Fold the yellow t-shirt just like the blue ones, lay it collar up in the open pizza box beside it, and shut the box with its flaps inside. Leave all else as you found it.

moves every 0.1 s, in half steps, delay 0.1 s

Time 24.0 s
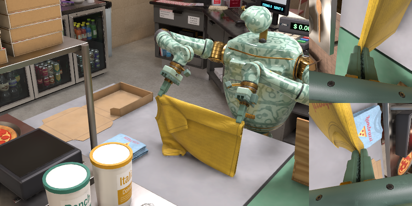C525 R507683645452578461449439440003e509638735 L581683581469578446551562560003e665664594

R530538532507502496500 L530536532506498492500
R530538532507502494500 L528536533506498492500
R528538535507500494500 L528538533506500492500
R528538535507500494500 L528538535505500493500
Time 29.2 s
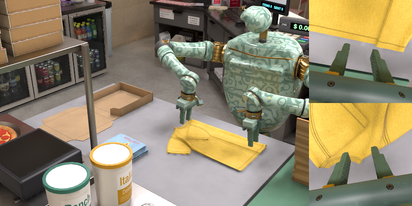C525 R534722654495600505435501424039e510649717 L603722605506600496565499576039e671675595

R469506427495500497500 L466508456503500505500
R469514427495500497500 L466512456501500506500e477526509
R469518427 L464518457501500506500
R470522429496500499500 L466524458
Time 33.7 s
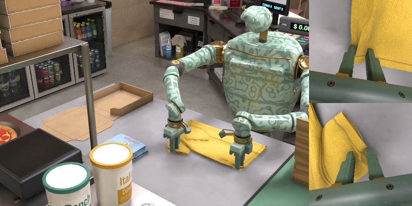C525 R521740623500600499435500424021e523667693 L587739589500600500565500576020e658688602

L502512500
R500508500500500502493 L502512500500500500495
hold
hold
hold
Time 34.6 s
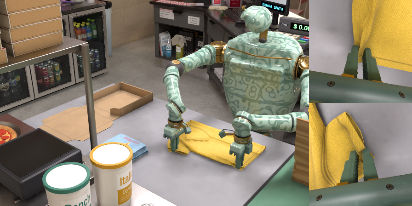C525 R521740623500600500435500424010e523667693 L587739589500600500565500576010e658688602

R500508500500500500497 L502512500500500500497
R500508500500500500497
hold
hold
R498506502502500500495
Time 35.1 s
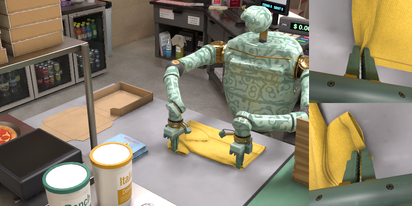C525 R521740623499600500435499424005e523667693 L587739589499600500565501576005e658688601

hold
hold
R500508500500502500500
hold
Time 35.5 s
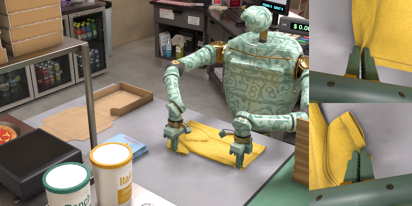C525 R521740623500600500435500424002e523667693 L587739589499600500565501576005e658688601

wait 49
R500502500 L502510500
R500496502 L502508500
R503484503500500500500 L502502500
R506472507 L502498500
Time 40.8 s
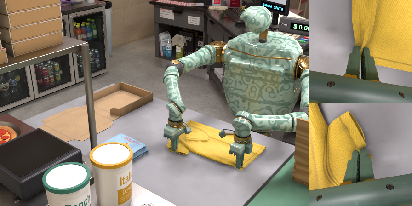C525 R522740623500600500435500424002e522666693 L587739589500600500565500576005e658688601

R508462510498500500500 L502490502498500502500
R511460514497500503500 L503484503497500503500
R514458515495500503500 L503482503495500503495
R517462519495500503500 L503484505495500503500
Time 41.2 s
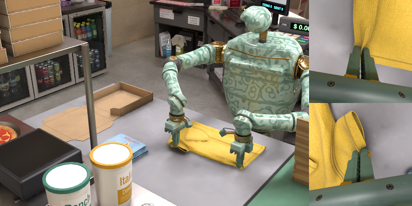C525 R523732625498600498435497424002e519660698 L587737589498600498565502576005e660687600

R519466520495500505500 L505484505493500506500
R519468522495500505500 L508486506493500506500
R524472525493500506500 L508488508494500508500
R525476527491500506500 L508488510492500508500
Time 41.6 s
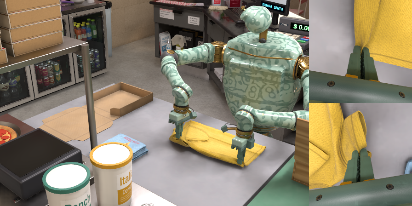C525 R527724630494600493435491424002e515655704 L588734590495600493565509576003e664687599

R525478529492500508500 L509490512490500508500
R525482531492500508500e491474525 L511492512490500508500
R527486531492500508500 L511492512490500508500
R527488531490500508500 L511492512488500509500
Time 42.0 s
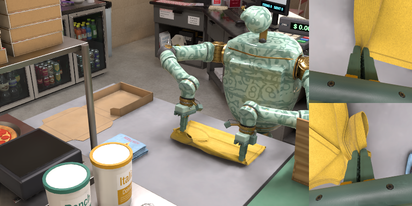C525 R532720636488598486436482425002e513650710 L590732592488598486564518575003e669688598

R527492531490500508500 L511496514488500509500
R527494531490500508500 L511498512488500511500
R527500531490500508500 L508502510488500511500
R527506531490500508500 L508502510488500511500
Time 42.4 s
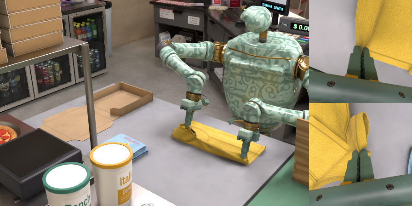C525 R538719643482596478438472427002e511648715 L592731595481595477562530573003e675690598

R528510533490500508500 L508504510488500509500
R527512531492500508500 L508504510488500511500
R527514531492500508500 L508506510488500511500
R527516529492500508500 L510506508488500511500
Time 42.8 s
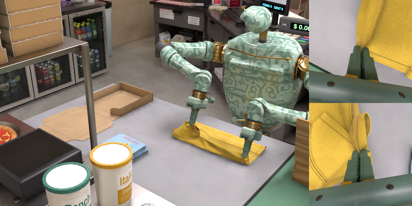C525 R544721649476593472440463430002e511648716 L594732597473591469559541570003e679693599

R525520527492500508500 L508506508488500509500
R525524527492500508500 L506508509488500509500e517522511
R522528526492500508500 L506508507490500508500
R519532522493500506500 L506508507492500508500
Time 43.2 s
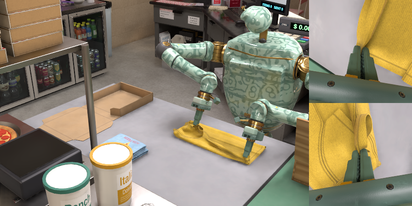C525 R549726655470589466442455432002e511651714 L595734599467586461556551566003e683696601

R516534517495500503500 L506508507493500506500
R513532513497500503500 L505508505493500506500
R508528510 L503506503
R506522507498498502500 L502504502497500503500
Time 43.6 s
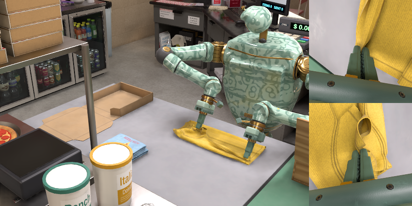C525 R552733659468587462443451434002e511657712 L596735600464583457554556563003e685698602

R503516505 L500504502
R503510503
hold
hold
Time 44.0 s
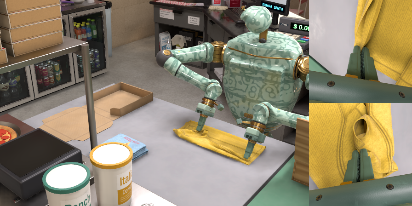C525 R553736659468587462444450434002e512659711 L597736600463582456553557563003e686699603

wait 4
R500498500500500500510 L502500500500500500510
R500498502500500500504 L502498500500500500503
R500498502500502500508 L500498502500500500507
R500498502500500500497 L500498502
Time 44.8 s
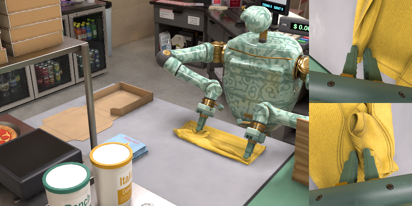C525 R553736659468587462444450434003e512659711 L597736600463582456553557563004e686699602

R503496503500500500504 L503496503500500500504
R506496509502500498500 L506494507
R513496513505500495500 L511494512502500498500
R519498520510500492500 L514496517503502497500
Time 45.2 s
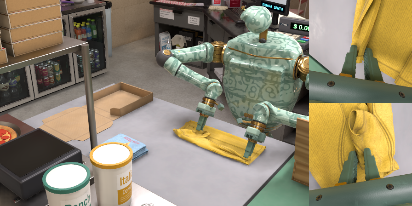C525 R554735661469587463443451434013e511658712 L597735601463582457553557563014e686698602

R522498524514500489500 L517498519505500497500
R525498527515500486500 L519498520507500494500
R525498527515500486500 L517496523506500492500
R523498528515500486500 L517496521506500492500
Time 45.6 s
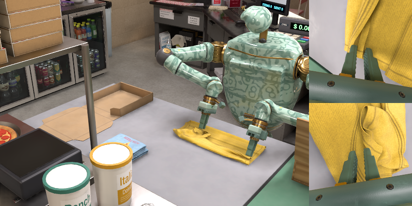C525 R558735666476593472440463429013e511656712 L601735605466585460555552565014e687698602

R520496526517500486503 L517496521510500492503
R519492520519500483500 L519492522514498491500
R517486513519500485505 L519486522516496488504
R514480507516498488500 L517480519516494490500
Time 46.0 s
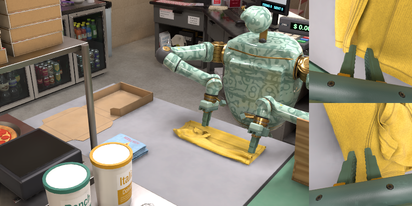C525 R562733671487598484437479425021e511654713 L605734610472590467558543569021e687695600

R513476501512496489505 L513476513516492490505
R512474497510494492500 L513474511514490491500
R512474497508494492505 L510472510515490493505
R511472495509494494500 L510472510515488493500
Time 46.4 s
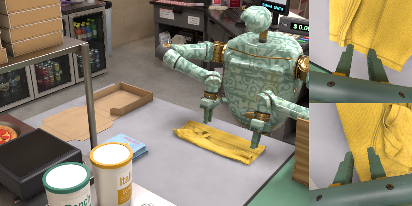C525 R565728671494600493438491422031e512650713 L608729613480595476556531577031e685689598

R511472495509494494504 L510472508515488493504
R509476494507494494500 L508474508513490493500
R507480496505496495500 L508480506511492493500
R504488499503498497500 L505486505507496494500
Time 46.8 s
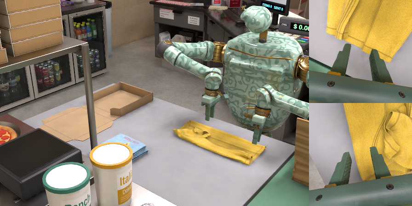C525 R567723670499600499441498419035e513646712 L610723614487598485551520584035e683682596

R502492498 L502492502503498497500
hold
hold
R500500502
